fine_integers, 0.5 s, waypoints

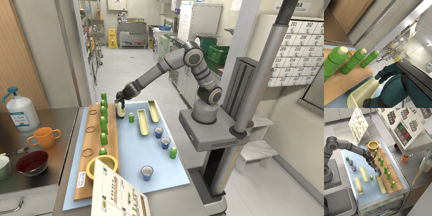R 524 -158 126, 8 -21 -97, 31 -92 23, 47, tips 13 9 104, 18 69 106, 3 69 105. Base. Camera 534 706 651, -25 -81 -54, -97 25 6
52396,-15818,12628,28765,4691,681,4708,1289,942,10450,1796,6909,10557,321,6912,10534,0,0,0

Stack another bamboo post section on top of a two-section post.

46577,-13794,8491,28820,999,55,4740,1300,946,10449,1795,6930,10558,322,6929,10536,17,22,4
